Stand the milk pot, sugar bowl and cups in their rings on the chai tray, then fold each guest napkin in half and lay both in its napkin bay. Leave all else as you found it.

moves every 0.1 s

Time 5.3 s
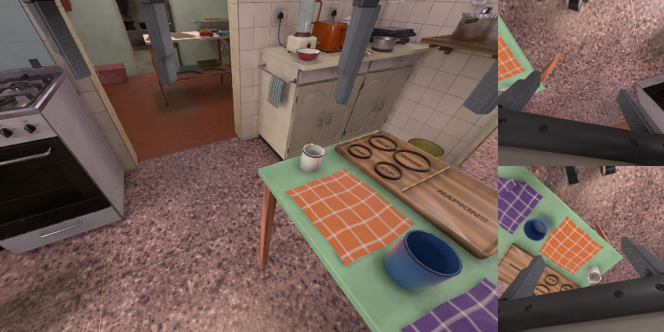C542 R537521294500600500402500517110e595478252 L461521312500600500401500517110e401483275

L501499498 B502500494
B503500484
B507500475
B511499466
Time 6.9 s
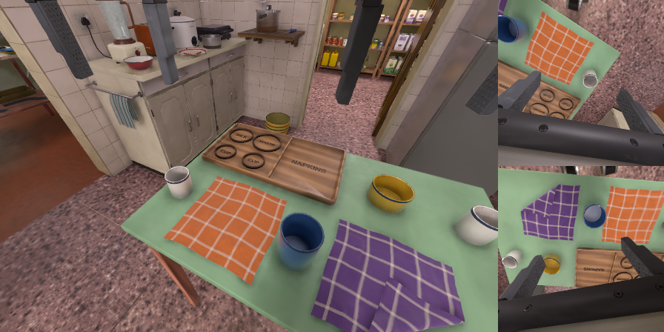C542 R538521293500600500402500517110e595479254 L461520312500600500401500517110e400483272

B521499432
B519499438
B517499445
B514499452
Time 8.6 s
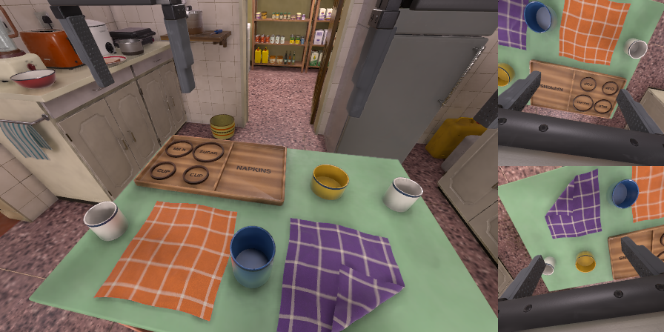C542 R543525293500600500402500518110e599481251 L467525315502600503402501521110e403483278

R535527495500503500500e528519485 L541526516506506497500
R537529495500503500500e529522483 L543528517507507496500
R538530494500502500500e528525482 L544529518507508496500
R538531494500503500500e527527481 L544529518507508496500
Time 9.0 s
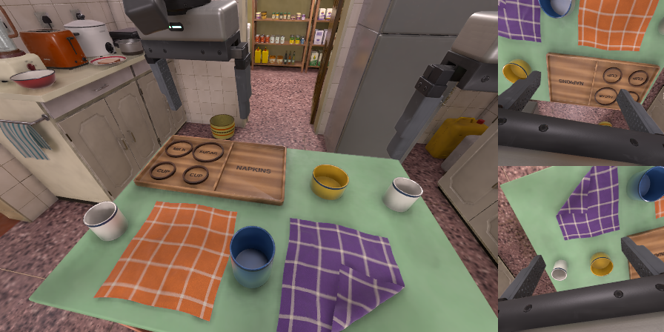C542 R559538290500600500403499523110e612491244 L486537322508599512405503532110e414482286

R539530495500503500500e525528480 L544529518507507496500
R539530495500503499500 L544529517508507496500
R538530494500503499500 L544529518508507496500e534505517
R538530494500503500500 L545528518507507496500e535507516
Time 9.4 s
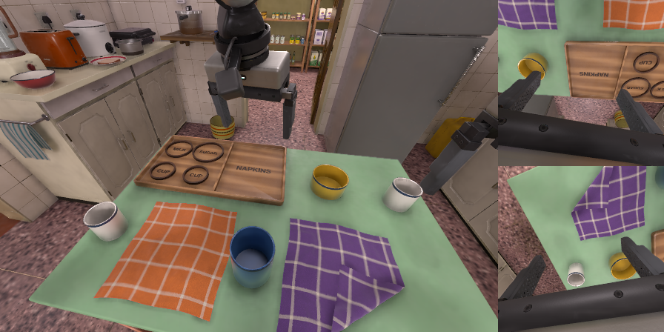C542 R576551288500600500404500527110e622504235 L505550330515597522409504542110e428484294

R538530494500503500500 L545528518507508496500e536510516
R537530494 L544529518508508496500
R535528495500502499500 L544529518508507496500
R528522496500503499500 L544528518507507496500
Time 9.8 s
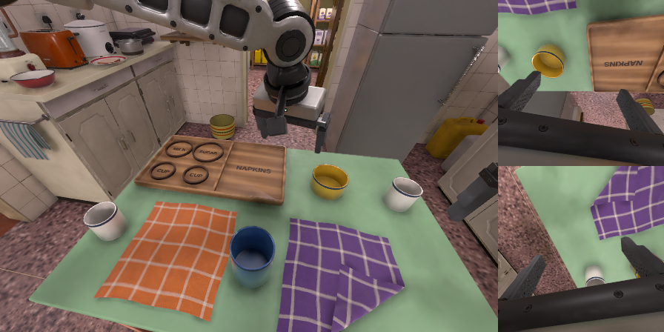C542 R592564285500600500405500531110e628518224 L525562337523593529415504552110e444490301

R520515497 L544528518507507496500
R510507499 L544528518508507496500e538521508
R503502500 L544528518508507496500e539522505
L544528518507507496500e538526504
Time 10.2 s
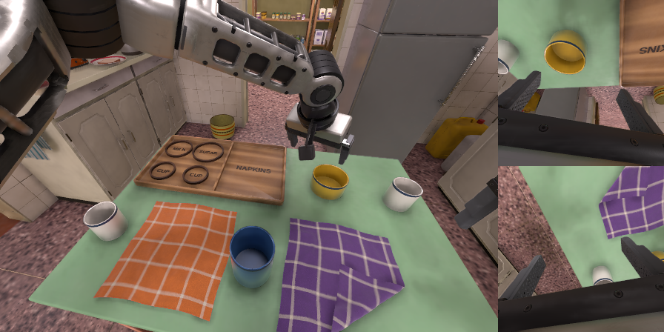C542 R596567285500600500405500532110e628522221 L544575344531588536421503562110e460499305

R500500500 L544528518507507496500
L541530517507507496500
L536531514507506497500e526543503
L522529509505504498500e516539504
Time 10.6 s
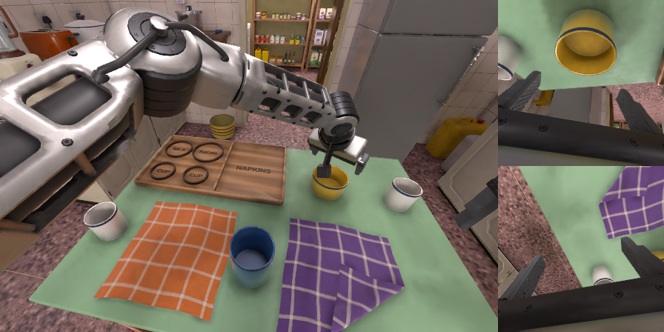C542 R596567285500600500405500532110e628522221 L561588350539583540428500569110e474516307

L508525505e506527503
L501514502e500514502
hold
hold
hold
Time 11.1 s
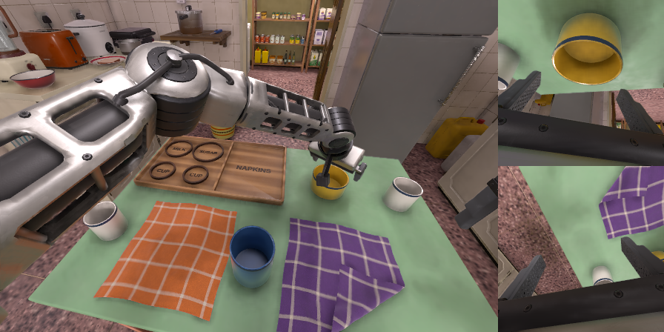C542 R596567285500600500405500532110e628522221 L562593351539582541428500570110e475523307

hold
L499509501
L499518501
L500523500
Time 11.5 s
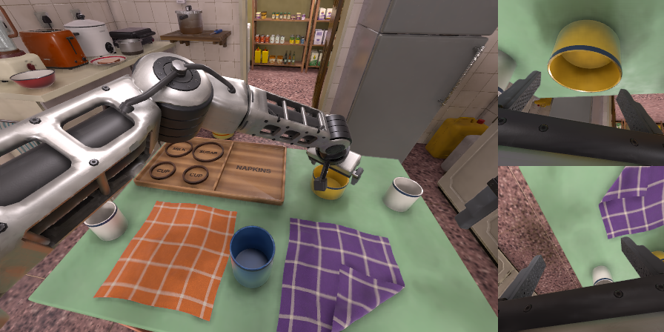C542 R596567285500600500405500532110e628522221 L561598351539582541428500570110e476525308

L500522500e500519501
L499520501e499520502
L498518501e501513500
L499511500e502508500
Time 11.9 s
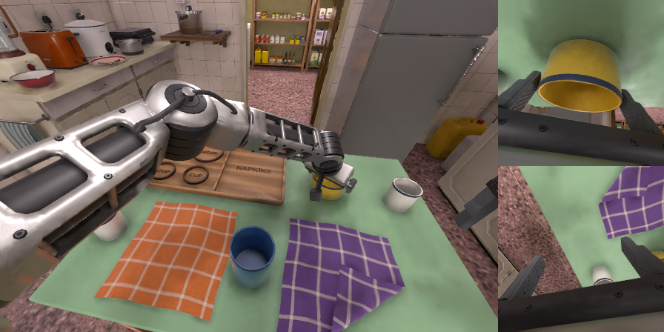C542 R596567285500600500405500532110e628522221 L561607351539582541428500570110e476533308

Le501502500
hold
L500499500500500500460
L501500500500500500460
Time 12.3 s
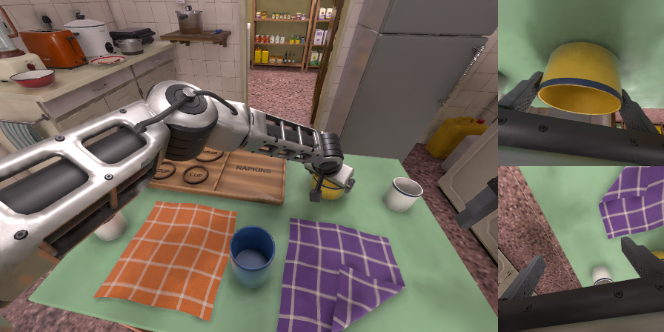C542 R596566285500600500405500532110e628522221 L561606351539582541428500570099e476533308

L500500500500500500460
L500500500500500500490
L500498500500500500490
L500488500500500500490
L498476501
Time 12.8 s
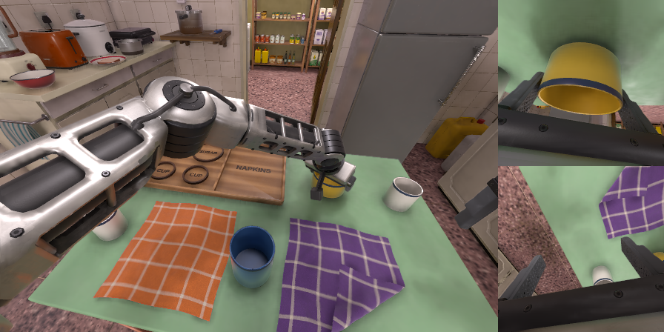C542 R596567285500600500405500532110e628522221 L561603351539582541428500570099e476532308

L488469506
L476469511
L463479516e465481510
L456492519e462487509
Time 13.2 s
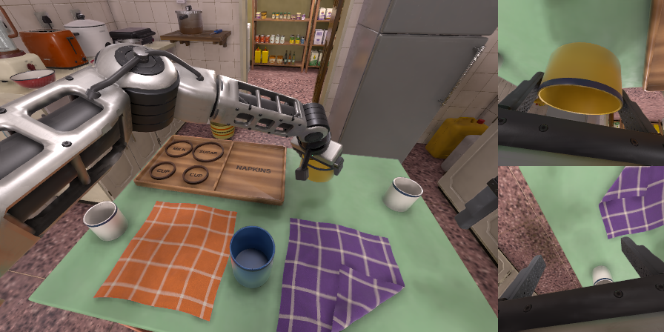C542 R596567285500600500405500532110e628522221 L549593357539582541428500570099e465523311

L453499520
L452500520
L452500521
L453499521e464499501
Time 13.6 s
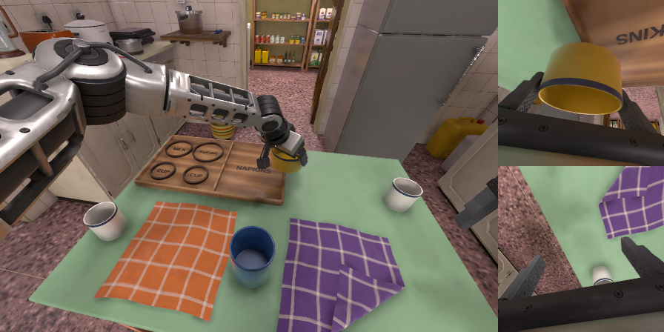C542 R596567285500600500405500532110e628522221 L528593366540582541428500570099e447522314

L453500520e466499499
L453499520e465501497
L452499520e467505497
L453499521e469505495
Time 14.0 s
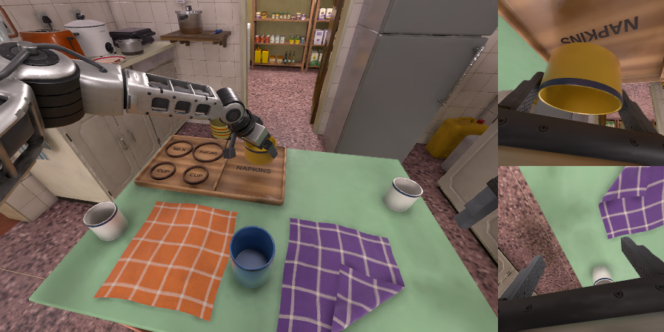C542 R596567285500600500405500532110e628522221 L507592375539582541428500570099e432523313

L452500521500499501500
L453500521
L453499521
L452499520
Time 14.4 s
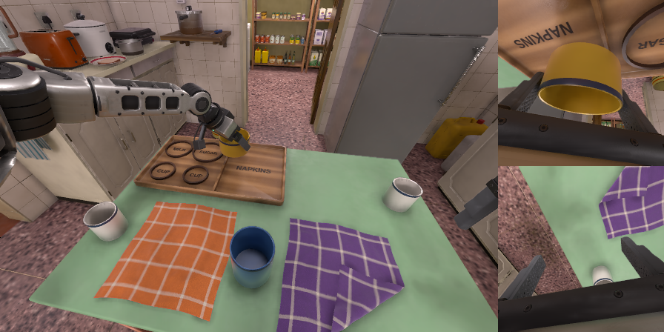C542 R596567285500600500405500532110e628522221 L486592384539583541428500569099e420527310

L452500520e482509494
L454501520e486508494
L458504519e491511497
L463510516e495513498
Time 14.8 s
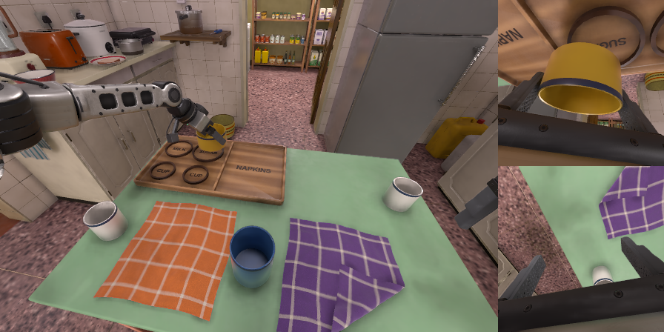C542 R596567285500600500405500532110e628522221 L467593392539583541428500569099e413531308

L478515510
L492518503
L500513500
hold
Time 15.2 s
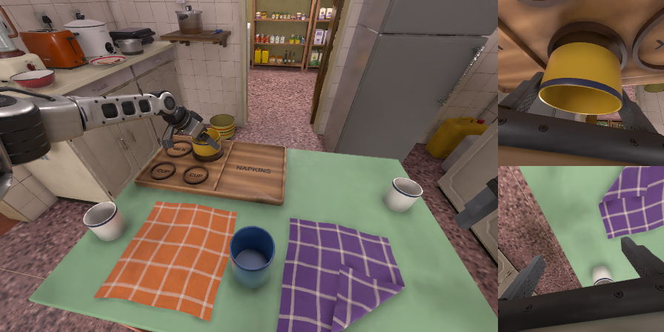C542 R596567285500600500405500532110e628522221 L463600394539583541428500569099e413536307

hold
hold
L501505501
L501510501
L501511501
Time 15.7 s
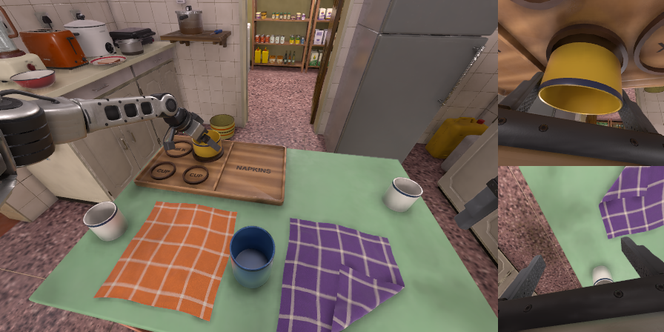C542 R596567285500600500405500532110e628522221 L463602394538583541428500569099e414537308

L501510500500500499510
L500506500
L499502500500500500500
hold
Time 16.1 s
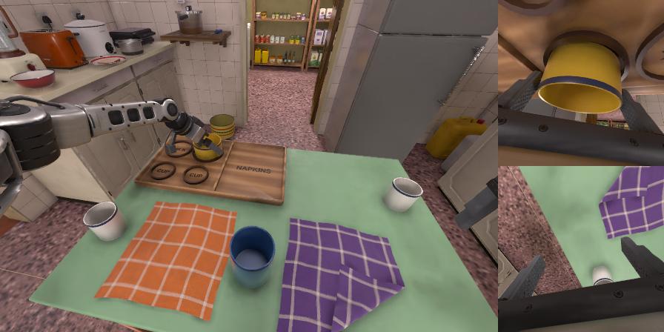C542 R596567285500600500405500532110e628522221 L464604394539582541428500569109e415539308

L500498500
L500487500
L501475499
Re500500500 L503464492500498500500e489474496
